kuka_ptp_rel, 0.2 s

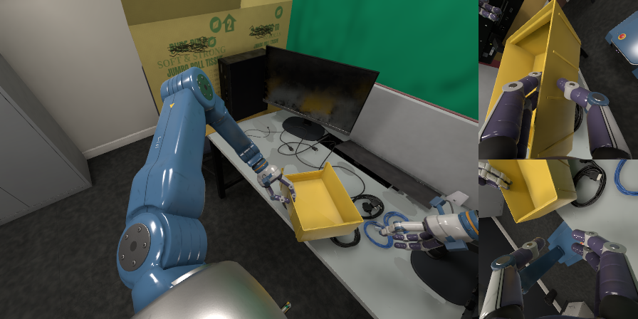R joints 116 -15 58 39 -75 43, 590 15 228, -32 46 -83, 59 -59 -55, 41, tips 0 -30 146, 12 28 146, -12 28 146. L joints 123 54 96 31 -47 -108, 494 299 139, 23 -79 -57, -69 28 -66, 0, tips 0 6 144, 12 -15 147, -12 -6 146. Torso joints 757. Camera 126 66 770, 38 58 -72, 82 -57 -2

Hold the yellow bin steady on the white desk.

R: PTP_REL {A1 1.07, A2 -1.90, A3 1.17, A4 -1.93, A5 -0.32, A6 1.43}
R: GRIP(41.7)
L: PTP_REL {A1 -0.40, A2 -5.63, A3 5.53, A4 4.60, A5 2.11, A6 -5.26}
